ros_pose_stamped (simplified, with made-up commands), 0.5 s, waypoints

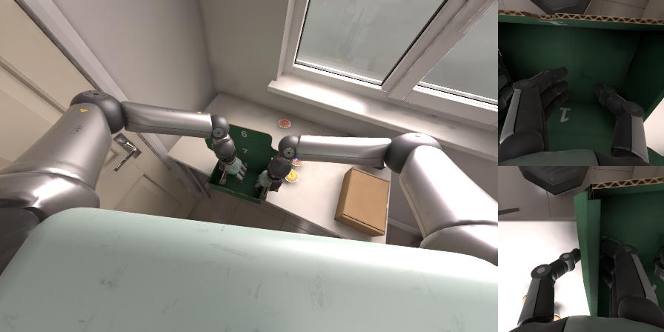R 407 -36 30, 3 13 -99, 23 96 13, 3, tips 0 -7 141, 23 14 145, 0 14 145, -23 14 145. L 447 117 50, 2 -7 -100, 24 97 -6, 40, tips 0 30 145, 23 -28 146, 0 -28 146, -23 -28 147. Base. Head 7 61. Camera 121 7 754, 48 6 -88, 12 -99 0
right_pose: {position: {x: 0.4072, y: -0.0358, z: 0.0303}, orientation: {x: 0.115, y: 0.991, z: 0.066, w: 0.007}}
right_gripper: {position: 0.0032}
right_thumb: {thumb_x: 0.0000, thumb_y: -0.0068, thumb_z: 0.1414}
right_index: {index_x: 0.0230, index_y: 0.0138, index_z: 0.1449}
right_middle: {middle_x: 0.0000, middle_y: 0.0141, middle_z: 0.1450}
right_ring: {ring_x: -0.0230, ring_y: 0.0143, ring_z: 0.1454}
left_pose: {position: {x: 0.4470, y: 0.1167, z: 0.0500}, orientation: {x: 0.121, y: 0.992, z: -0.034, w: 0.014}}
left_gripper: {position: 0.0398}
left_thumb: {thumb_x: 0.0000, thumb_y: 0.0296, thumb_z: 0.1447}
left_index: {index_x: 0.0230, index_y: -0.0282, index_z: 0.1461}
left_middle: {middle_x: 0.0000, middle_y: -0.0279, middle_z: 0.1465}
left_ring: {ring_x: -0.0230, ring_y: -0.0279, ring_z: 0.1467}
base: {forward: 0.0000, left: 0.0000, turn_left: 0.000}
head: {pan: 0.117, tilt: 1.066}

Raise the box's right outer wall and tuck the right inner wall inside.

right_pose: {position: {x: 0.4062, y: -0.0331, z: 0.0104}, orientation: {x: 0.115, y: 0.993, z: -0.023, w: -0.001}}
right_gripper: {position: 0.0000}
right_thumb: {thumb_x: 0.0000, thumb_y: 0.0137, thumb_z: 0.1287}
right_index: {index_x: 0.0230, index_y: 0.0013, index_z: 0.1405}
right_middle: {middle_x: 0.0000, middle_y: 0.0015, middle_z: 0.1407}
right_ring: {ring_x: -0.0230, ring_y: 0.0012, ring_z: 0.1403}
left_pose: {position: {x: 0.4469, y: 0.1173, z: 0.0500}, orientation: {x: 0.121, y: 0.992, z: -0.034, w: 0.014}}
left_gripper: {position: 0.0402}
left_thumb: {thumb_x: 0.0000, thumb_y: 0.0297, thumb_z: 0.1446}
left_index: {index_x: 0.0230, index_y: -0.0284, index_z: 0.1461}
left_middle: {middle_x: 0.0000, middle_y: -0.0285, middle_z: 0.1464}
left_ring: {ring_x: -0.0230, ring_y: -0.0277, ring_z: 0.1467}
base: {forward: -0.0001, left: 0.0000, turn_left: 0.000}
